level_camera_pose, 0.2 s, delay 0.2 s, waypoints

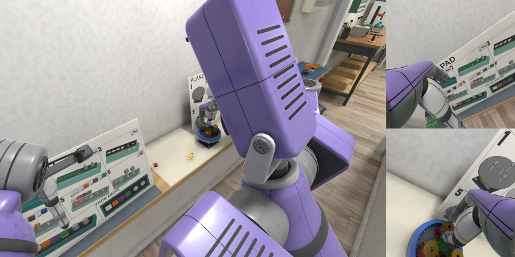R 72 565 785, 0 100 -1, -55 1 83, 9, tips 14 30 124, 15 64 125, 6 44 63, -11 42 56. L -276 370 227, 0 100 0, 76 0 -65, 96, tips 15 12 123, 21 -106 124, 4 -106 125, -13 -107 122. Base. Camera 1544, 2 61 80, 100 -3 0
R518641446500600499445501583009t500500500i500500500m500500500r500500500 L431593307500600500576500435096t500500500i500500500m500500500r500500500 B500500500

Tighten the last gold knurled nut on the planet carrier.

R518641446500600500532500595000t502514496i502487496
